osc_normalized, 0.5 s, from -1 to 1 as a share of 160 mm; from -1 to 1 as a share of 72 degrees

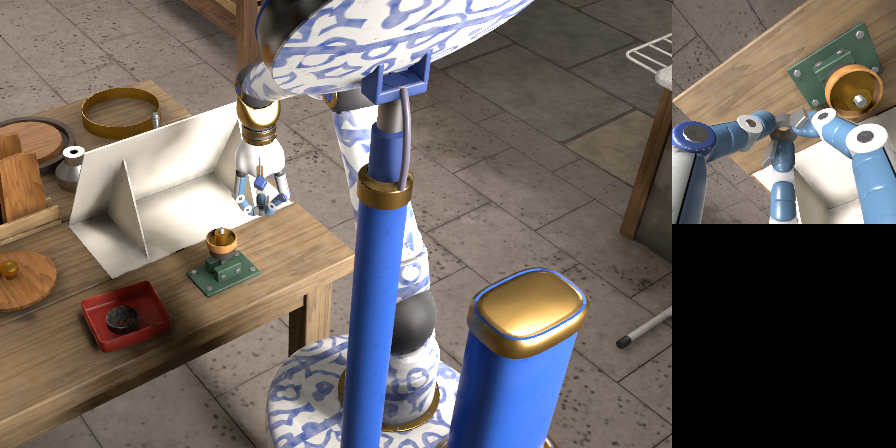R 488 -25 965, -1 -1 -100, 87 50 -1, 14, tips 0 -16 146, 13 8 146, -12 6 146. Base. Camera -637 643 1968, 63 -47 -62, -57 -82 4

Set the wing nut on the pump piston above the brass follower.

[0.158, 0.291, -0.012, 0.003, 0.003, 0.361, 1.00, 0.000, -0.006, 0.004, 0.002, -0.011, -0.004, 0.002, 0.008, 0.000, 0.000, 0.000, 0.000]
